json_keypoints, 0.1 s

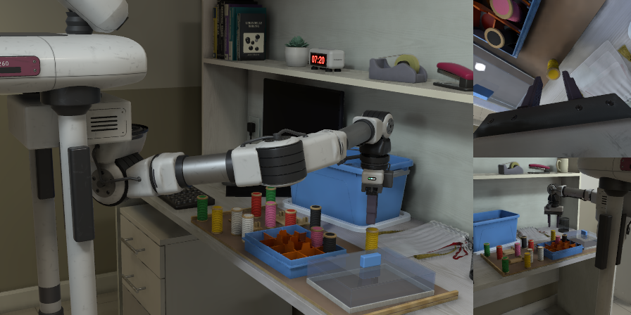R 824 -140 114, 0 0 -100, 70 71 0, 40. Base. Camera -170 -1272 579, 47 86 -22, 88 -48 1
{"arm": {"points": [823.3, -139.8, 234.4, 802.7, -161.8, 114.4, 845.0, -119.0, 114.4]}, "base": [0.0, 0.0, 0.000]}

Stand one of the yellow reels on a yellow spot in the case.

{"arm": {"points": [826.4, -140.4, 226.4, 806.5, -162.7, 106.3, 848.8, -119.8, 106.5]}}
